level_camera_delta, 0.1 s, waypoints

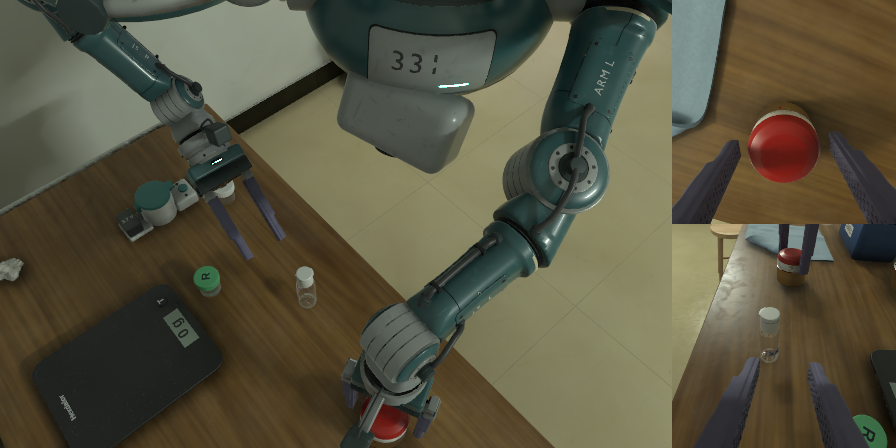R -117 703 446, 50 56 -66, -80 0 -60, 43. L 50 739 213, 0 100 0, -91 0 41, 80. Camera 791, -1 83 56, 100 2 0

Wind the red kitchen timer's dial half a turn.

R500500500500500500500 L501492501500499500500
